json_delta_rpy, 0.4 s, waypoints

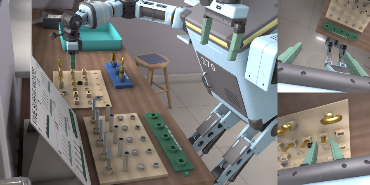R 586 -432 86, -1 0 -100, -18 -98 0, 32. L 368 278 419, 0 0 -100, 0 -100 0, 110. Base. Camera 907 907 689, -40 -79 -47, -91 41 9

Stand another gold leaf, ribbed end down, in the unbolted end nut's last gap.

{"right": {"position": {"x": 0.2, "y": 0.2, "z": -7.6}, "rotation": {"roll": 0.0, "pitch": -0.1, "yaw": 0.0}, "grip": 0.00}, "left": {"position": {"x": -0.2, "y": 0.1, "z": 0.1}}, "base": {"forward": -0.1, "left": 0.0, "turn_left": 0.0}}
